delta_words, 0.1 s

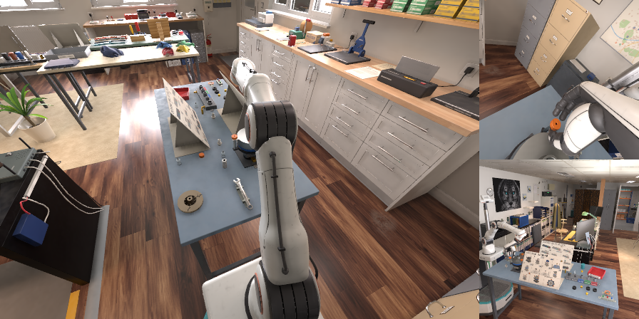R 120 521 662, 1 100 1, 68 0 -73, 36, tips 21 38 176, 34 94 178, 9 95 178, -14 58 90, -31 56 81. Base. Head -22 45. Camera 689, 0 71 71, 100 0 0

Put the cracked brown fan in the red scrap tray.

R right 0 tipaway 0 close 1t500500500i500501500m500500500r500500503l501500503 B500500500
